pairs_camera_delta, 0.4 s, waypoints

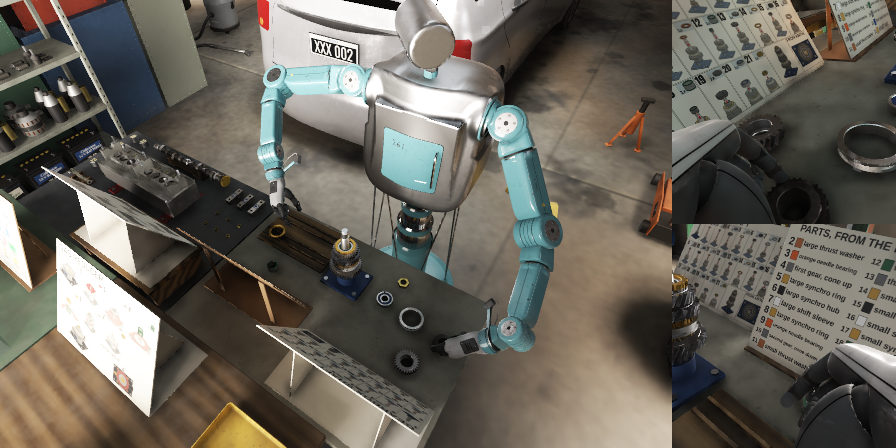R -143 -28 1355, 50 70 51, -35 70 -62, 40, tips 15 9 124, 15 85 126, 6 43 74. L 309 342 1141, -17 26 95, 91 -34 25, 32, tips 15 -15 125, 16 -79 125, 6 -44 68. Base. Camera 1105, -4 -67 -74

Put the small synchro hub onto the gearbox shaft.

R: position x=+0 y=+0 z=+0 grip=-1 index index_x=+0 index_y=+0 index_z=+0 middle middle_x=+0 middle_y=+0 middle_z=+0 | L: position x=-1 y=-7 z=-8 grip=-15 thumb thumb_x=+4 thumb_y=-41 thumb_z=-13 index index_x=+5 index_y=+41 index_z=-14 middle middle_x=+0 middle_y=+0 middle_z=-4 | base forward=+0 left=+0 turn_left=+0.0
